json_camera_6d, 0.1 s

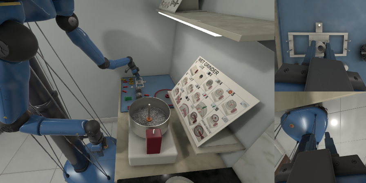R -211 355 743, 3 80 59, 8 59 -80, 26. L 18 -146 1362, 45 74 50, -9 59 -80, 25. Base. Camera 758, -4 -80 -59
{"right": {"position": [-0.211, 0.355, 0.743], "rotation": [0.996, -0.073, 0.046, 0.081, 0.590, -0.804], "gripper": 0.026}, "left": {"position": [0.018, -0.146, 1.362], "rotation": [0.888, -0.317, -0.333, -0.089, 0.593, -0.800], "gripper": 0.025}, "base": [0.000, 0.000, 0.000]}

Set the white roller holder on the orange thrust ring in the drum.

{"right": {"position": [-0.211, 0.355, 0.743], "rotation": [0.996, -0.073, 0.046, 0.081, 0.590, -0.804], "gripper": 0.026}, "left": {"position": [0.019, -0.148, 1.359], "rotation": [0.888, -0.317, -0.333, -0.088, 0.593, -0.801], "gripper": 0.000}, "base": [0.000, 0.000, 0.000]}
